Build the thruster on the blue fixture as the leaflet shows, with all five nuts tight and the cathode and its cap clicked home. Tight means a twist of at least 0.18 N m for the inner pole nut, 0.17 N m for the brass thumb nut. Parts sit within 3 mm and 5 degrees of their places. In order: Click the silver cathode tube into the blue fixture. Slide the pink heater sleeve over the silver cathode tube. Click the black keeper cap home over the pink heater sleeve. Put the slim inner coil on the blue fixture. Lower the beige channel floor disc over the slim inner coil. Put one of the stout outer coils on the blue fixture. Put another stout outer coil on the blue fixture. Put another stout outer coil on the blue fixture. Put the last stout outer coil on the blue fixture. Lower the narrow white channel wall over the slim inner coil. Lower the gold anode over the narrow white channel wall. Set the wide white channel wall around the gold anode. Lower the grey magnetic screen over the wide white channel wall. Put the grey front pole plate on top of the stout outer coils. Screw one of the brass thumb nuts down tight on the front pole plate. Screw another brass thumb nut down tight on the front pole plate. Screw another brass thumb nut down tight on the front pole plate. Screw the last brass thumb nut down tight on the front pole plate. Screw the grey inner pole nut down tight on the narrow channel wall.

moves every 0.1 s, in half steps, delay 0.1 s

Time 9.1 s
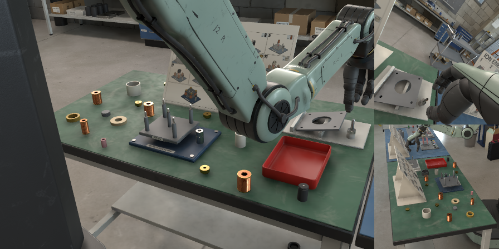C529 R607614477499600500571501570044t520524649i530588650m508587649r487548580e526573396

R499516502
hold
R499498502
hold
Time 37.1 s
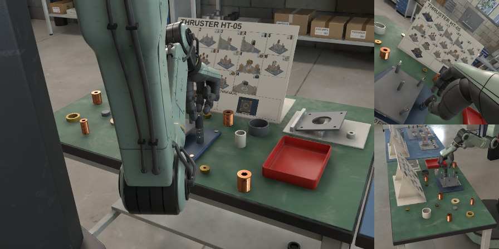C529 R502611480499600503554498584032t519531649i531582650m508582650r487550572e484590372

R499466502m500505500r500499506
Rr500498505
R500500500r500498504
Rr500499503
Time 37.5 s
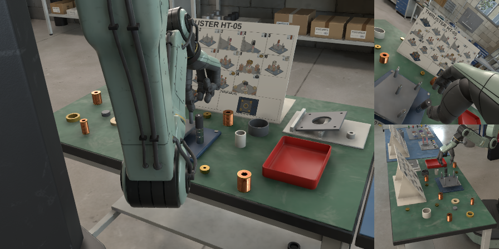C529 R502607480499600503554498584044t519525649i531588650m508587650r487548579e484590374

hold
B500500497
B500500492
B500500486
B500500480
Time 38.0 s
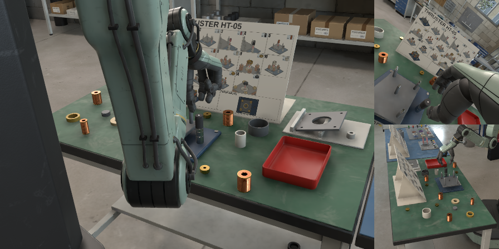C529 R504607479499600503555498584044t519524649i531588650m508587650r487548580e484590374

B500500474
B500500469
R501500498 B500500464
B500500459
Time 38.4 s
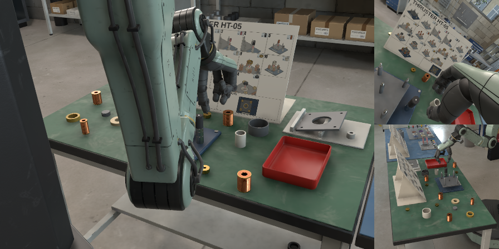C529 R515607476500600503562498579044t519524649i531588650m508587650r487548580e487590372

B500500454
B500500450
B500500447
R503500499 B500500443
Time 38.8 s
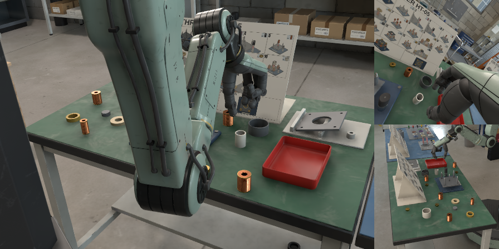C529 R534607467500600503572498569044t519524649i531588650m508587650r487548580e491590369

B500500439
B500500437
B500500436
B500500434
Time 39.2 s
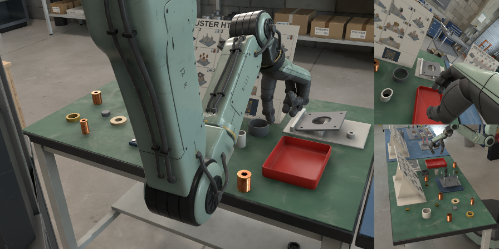C529 R557607453500600503584498554044t519524649i531588650m508587650r487548580e496590364

B500500432
B500500431
B500500431
B500500431
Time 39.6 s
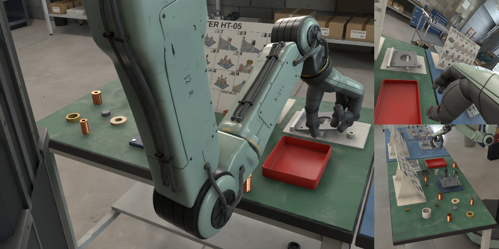C529 R578607432501600503594498535044t519524649i531588650m508587650r487548580e500590358

B500500432
B500500434
B500500435
B500500437
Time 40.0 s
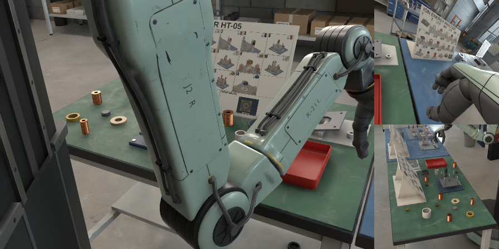C529 R594607407501600502599498515044t519524649i531588650m508587650r487548580e502590351

B500500440
B500500443
B500500447
B500500451
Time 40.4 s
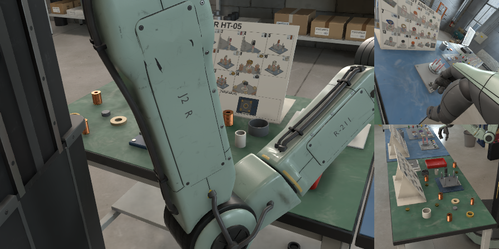C529 R604607383502600502600498497044t519524649i531588650m508587650r487548580e503590345

R499500502 B500500455
B500500459
B500500464
B500500470
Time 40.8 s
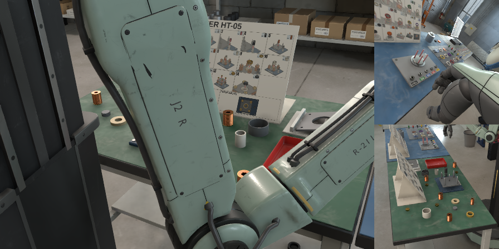C529 R608607365502600502599498483044t519524649i531588650m508587650r487548580e503590340

B500500475
B500500480
B500500486
R501500503 B500500492
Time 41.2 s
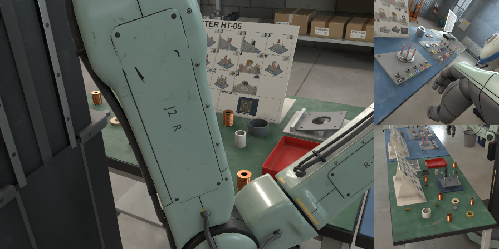C529 R609607355502600502597498476044t519524649i531588650m508587650r487548580e503590338

B499500497
B493500500
B482500501
B471500501
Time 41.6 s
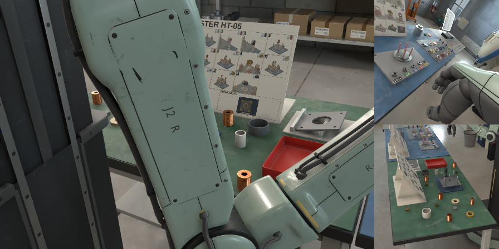C529 R608608355502600502597499475044t519524649i531588650m508587650r487548580e500590340

B462500500
B454500500
R497498501 B448500500
B444500500
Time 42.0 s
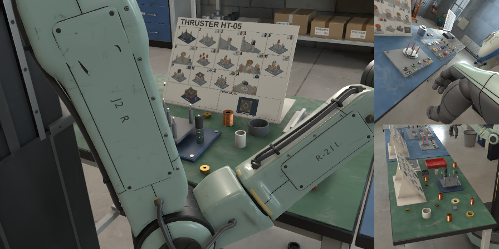C529 R591607363502600502597498476044t519524649i531588650m508587650r487548580e482590348

B443500500
B444500501
B447500501
B452500500
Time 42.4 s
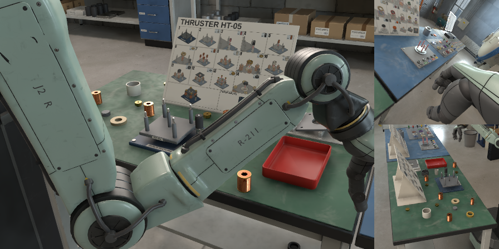C529 R568607374502600501597498476044t519524649i531588650m508587650r487548580e460590359

B459500500
B468500500
B479500500
B490500500
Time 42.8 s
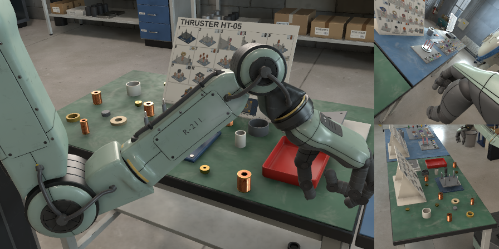C529 R553607381503600501597498476044t519524649i531588650m508587650r487548580e447590365

B497500502
B500500506
B501500513
B501500519
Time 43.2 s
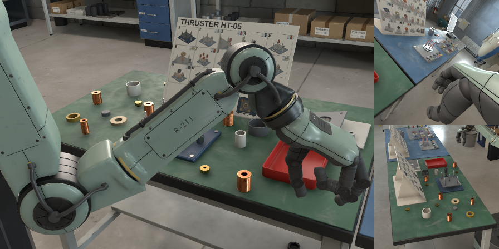C529 R552607383502600502597498477044t519524649i531588650m508587650r487548580e446590366

B500500524
B500500530
R501500503500498500500 B500500535
B500500540
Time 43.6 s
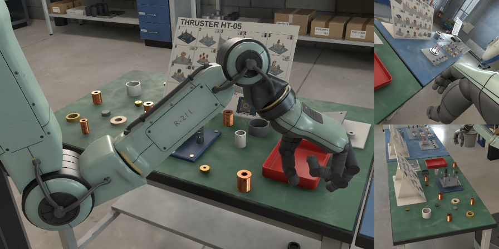C529 R551607395502600502599498485044t519524649i531588650m508587650r487548580e447590369

B500500544
B500500549
B500500553
B500500557
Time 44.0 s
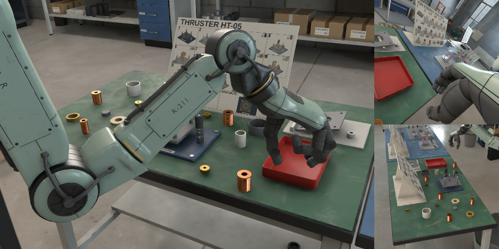C529 R546607414502600502600498500044t519524649i531588650m508587650r487548580e447590374

B500500560
B500500562
B500500565
B500500566
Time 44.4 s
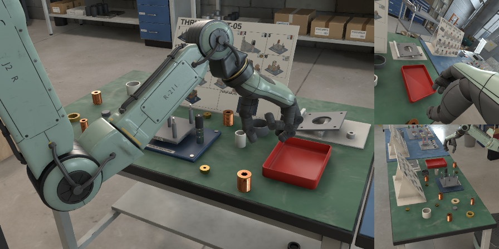C529 R535607439501600502598498518044t519524649i531588650m508587650r487548580e445590381

B500500568
B500500568
B500500569
B500500568
